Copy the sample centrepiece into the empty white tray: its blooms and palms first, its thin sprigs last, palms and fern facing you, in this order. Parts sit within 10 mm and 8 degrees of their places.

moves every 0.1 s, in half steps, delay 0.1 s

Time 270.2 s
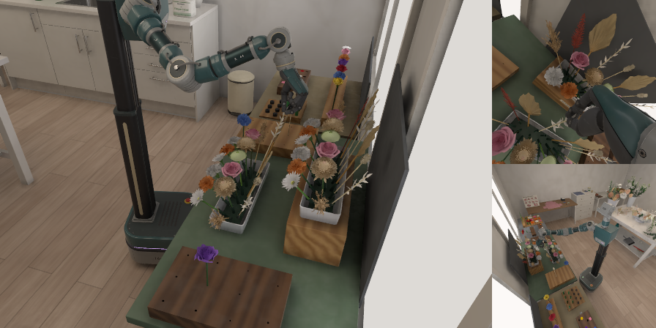C536 R538640522468595492592529473000t515539624i524548625m506550625r491540559l480538555e454616537

hold
hold
hold
hold
R496502501
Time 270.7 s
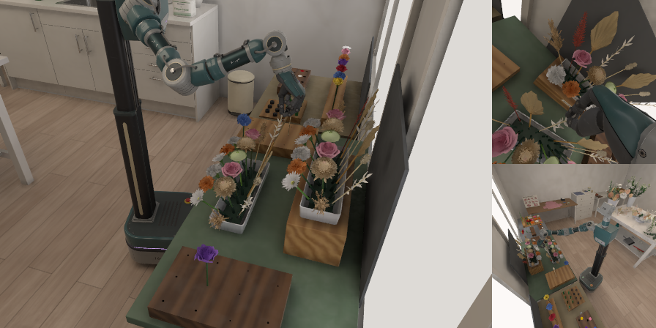C536 R537642522470595493592527473000t515539624i524548625m506550625r491540559l480538555e451618537

R493504501
R493506501
R496504501
R497506500
R496508501
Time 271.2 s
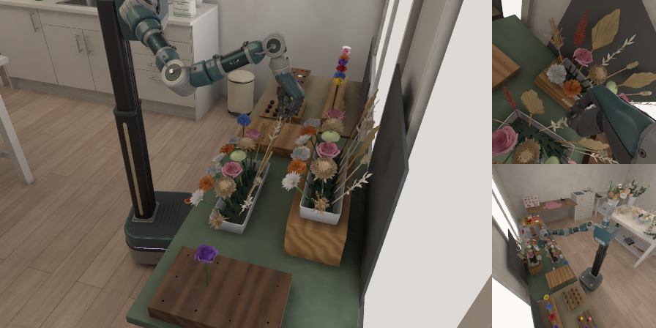C536 R536643522470595493592527473000t515539624i524548625m506550625r491540559l480538555e451619536

R492514500
R490520499
R489526500
R489528500
R487526501
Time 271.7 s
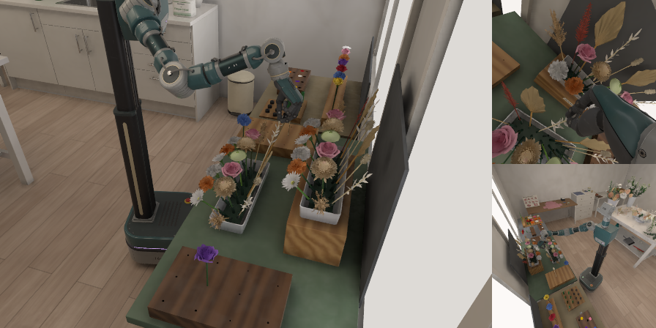C536 R535648521470595493592527473000t515539624i524548625m506550625r491540559l480538555e448621536

R489522503
R491516503
R494508503
R496502501
hold
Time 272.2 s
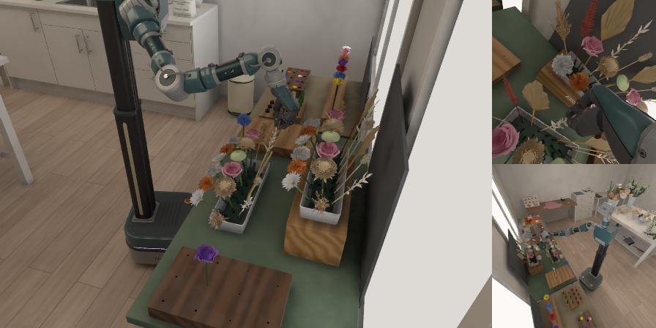C536 R533653521470595493592527473000t515539624i524548625m506550625r491540559l480538555e445623536

hold
hold
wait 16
Rt500506498i499498499m500497498l500500501
Rt500501500i500499500m500499500l500500501
Rt500499500i500501500m500501500l501500500
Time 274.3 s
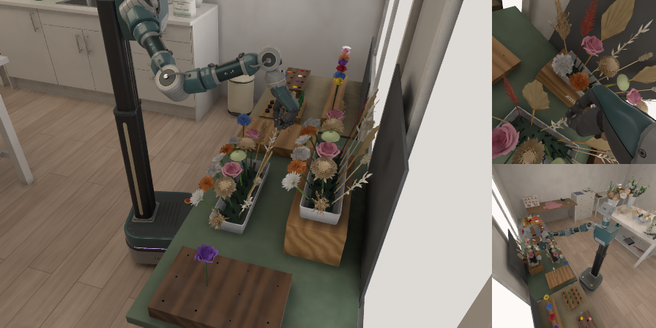C536 R533653521470595493592527473000t515539624i523548625m506550625r491540559l480538556e445623536

Rt500499500i501504501m500502500l501500500
Rt500499499i501505501m500503499
Rt500498500i501505501m500503500
Rt501492500i502516502m500510501r500500502l500500501
Rt501490500i501518501m500512501l499500502
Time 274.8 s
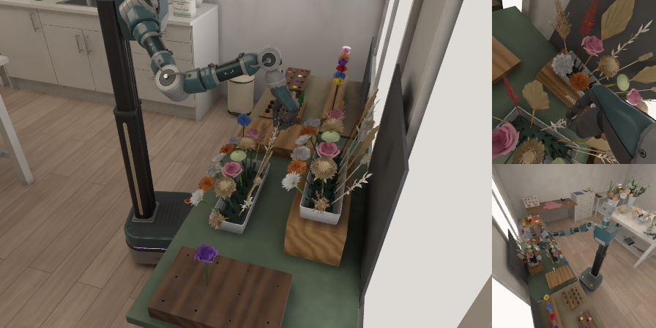C536 R533653521470595493592527473000t514536624i523547625m507553624r491540559l480538556e445623536

Rt500493500i500514500r499501504l500501503
Rt500499500i500507499r499500504
Rr500500504
Rr500500502l500500501
R499492504r500500502
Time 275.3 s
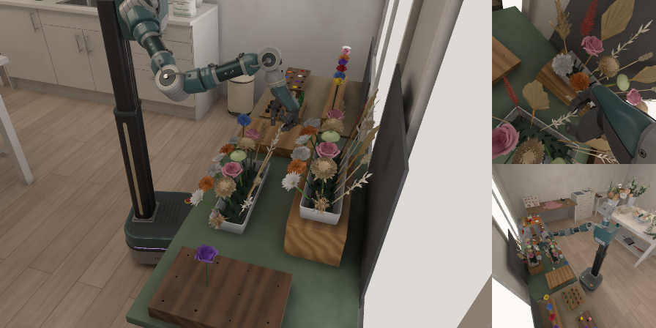C536 R533653521470595493592527473022t515528624i524565625m507565625r490540564l479539559e445623536

R501482504
R508466506
R514450509
R520444526501500499500
R521454552503500497500
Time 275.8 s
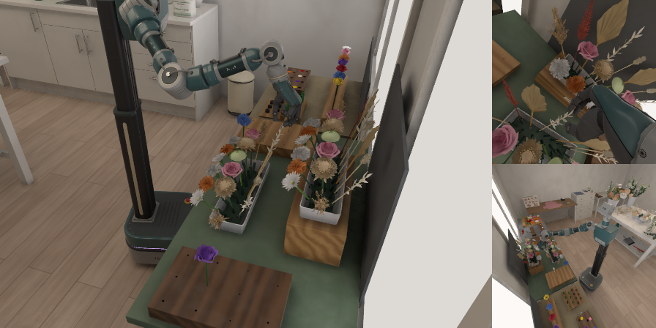C536 R535647521470595493592527473022t515529624i524566625m507565625r490540566l479539560e448621536

R522474579503502494500
R522494599503502489500
R522510610503502486500
R521520612504500484500e507534530
R521524612506500486500
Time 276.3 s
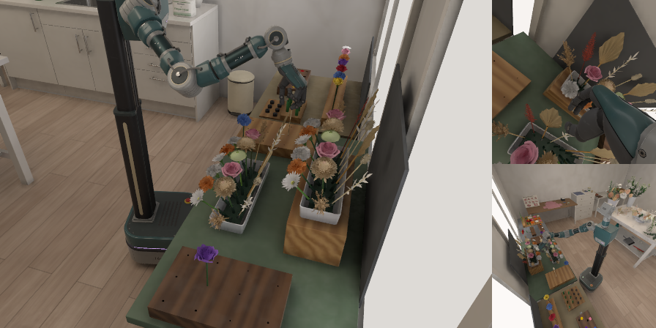C536 R541642538475597496594523473022t515529624i524566625m507565625r490540566l479539560e454624542

R519526610506500486500
R519524613506502486500
R519520613506502486500
R519514613506502486500
R519510610506500486500
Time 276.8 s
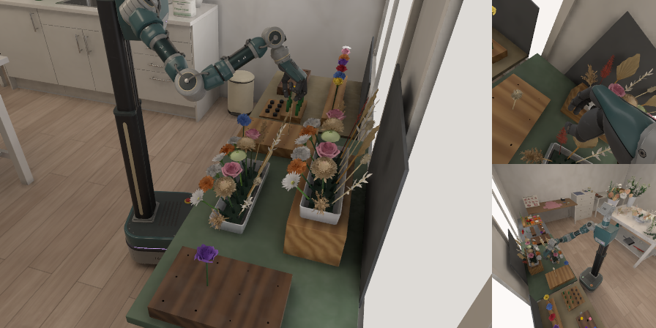C536 R548648569489599500596511472022t515529624i524566625m507565625r490540566l479539560e457632552

R516506602504500487500
R514506588503500492500
R511506568
R507508544500500497500
R501508521
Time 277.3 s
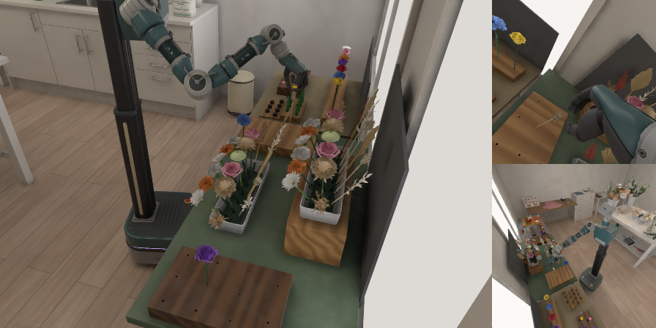C536 R553651593498600503596503472022t515529624i524566625m507565625r490540566l479539560e462637564

R499506507
hold
hold
hold
R497506503t500495500i500505500m500505500
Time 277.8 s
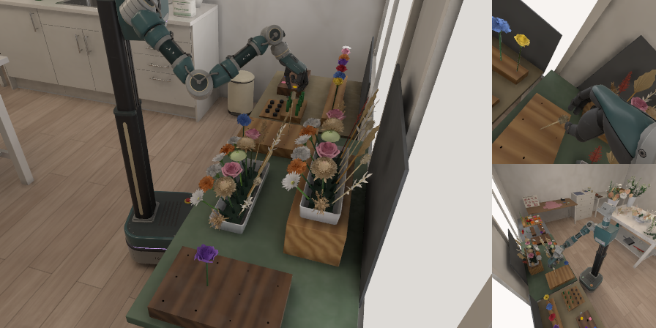C536 R553652595498600503596502472022t515529624i524566625m507565625r490540566l479539560e462638566

R497514503t500493500i500507500m500507500
R497526503
R500530503
R499528504
R497518503
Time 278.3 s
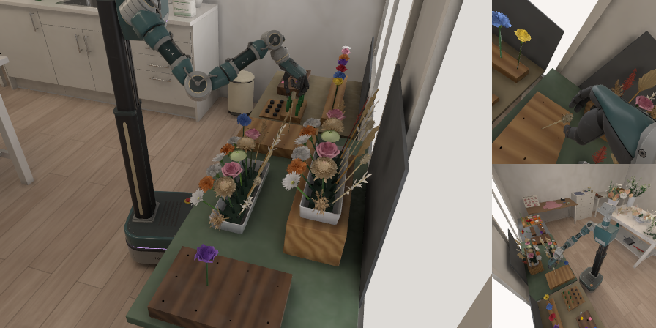C536 R553657595498600503596503472035t515522624i524573625m507572626r490540566l479539560e461640566

R497508503
R499502501500502500500
hold
hold
hold
Rt500505500i500495500m500494500
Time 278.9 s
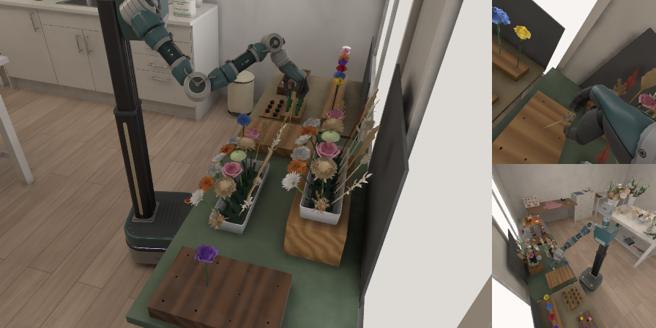C536 R553659595498600503596503472036t515522624i524573625m507572626r490540566l479539560e460640566

hold
Rt500505500i500495500m500494500
Rt500504500i500495500m500494500
Rt500503500i500495500m500494500
Rt500503500i500495500m500494500
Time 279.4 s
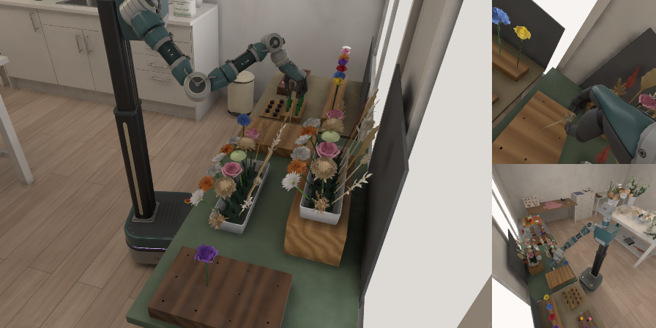C536 R553659595498600503596503472021t515528624i524566626m507563626r490540566l479539560e460640566

Rt500504500i500494500m500494500
Ri500494500m500494500
Rt500499500i499494500m500499499
Rt500503499i499499499m500498498
Rt500509498i499498499m499497498r500500499l500500499
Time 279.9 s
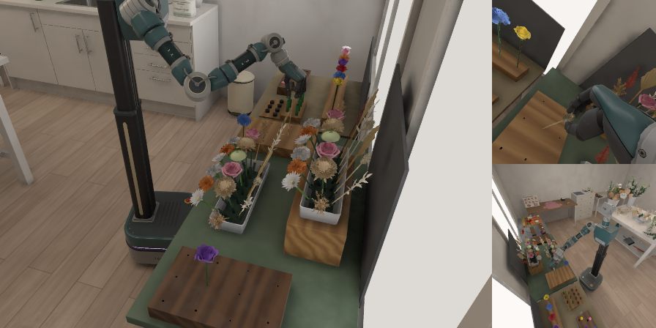C536 R553659595498600503596503472015t515528625i524558626m507558626r490540566l479539560e460640566

Rt501513497i499497499m499495499r500500497l501500497
Rt501509498m500496499
Ri499495498r500500497l501500497
Rt500508498m500496498r500500497l500500497
hold
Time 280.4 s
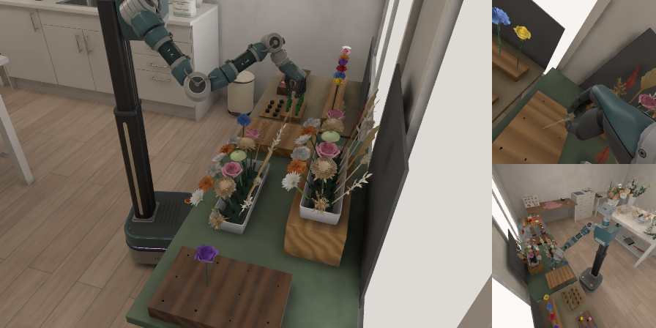C536 R553659595498600503596503472012t516531624i523559625m507557625r490540562l479539556e460640566

Rr500500497l500501498
Rl501500501
Ri500497499
hold
Rl501499501
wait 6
R493498507497500497500
R491496511494500497500
